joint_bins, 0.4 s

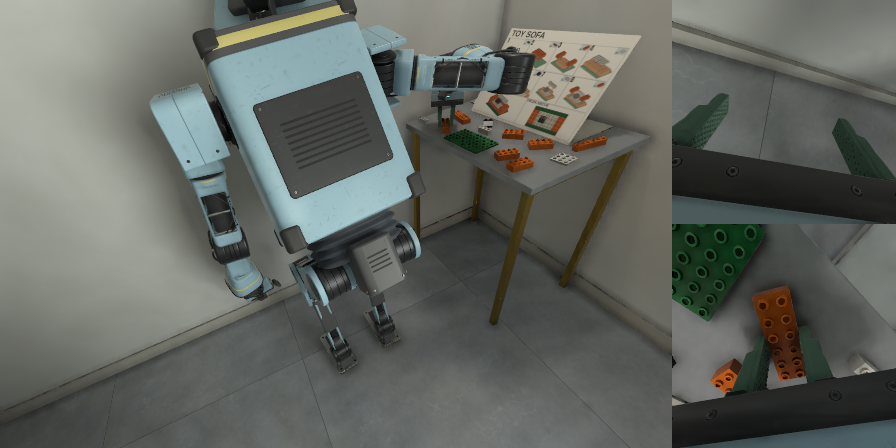R joints -43 51 71 119 79 -86 32, 202 -598 741, 0 0 -100, 64 77 0, 31. L joints 29 8 -2 31 -72 19 -101, 291 286 236, 49 -22 -84, -8 -97 21, 110. Torso joints 295. Base. Camera -682 204 1251, 74 -23 -63, -43 -89 -18

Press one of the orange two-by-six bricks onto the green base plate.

126 123 145 134 135 115 121 0 128 128 128 128 128 128 128 255 128 128 128 128
